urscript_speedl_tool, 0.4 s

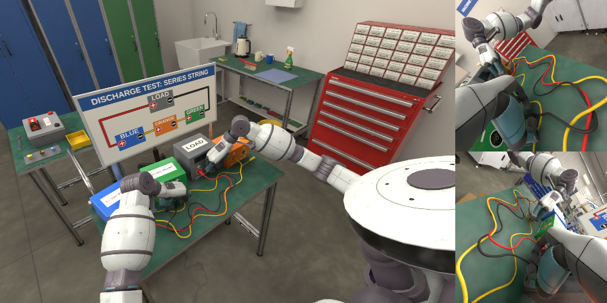R -58 727 811, -20 95 24, -77 0 -63, 0, tips 26 46 133, 29 69 136, 9 56 78. L -209 766 621, -9 98 18, -79 4 -61, 12, tips 25 -35 134, 26 -79 136, 9 -56 84. Base. Camera 1571, 1 61 79, 100 -1 0

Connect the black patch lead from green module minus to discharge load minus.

speedl(in_tool([0.000, 0.000, 0.000, 0.00, 0.00, 0.00]), a=5) # right
rq_move(255) # right
set_thumb([0.000, 0.000, 0.000]) # right
set_index([0.000, 0.000, 0.000]) # right
set_middle([0.000, 0.000, 0.000]) # right
speedl(in_tool([0.003, 0.000, -0.004, 0.01, -0.15, 0.01]), a=5) # left
rq_move(235) # left
set_thumb([-0.001, -0.003, -0.001]) # left
set_index([0.000, 0.000, 0.000]) # left
set_middle([0.000, 0.003, 0.013]) # left
set_base([0.000, 0.000, 0.000])
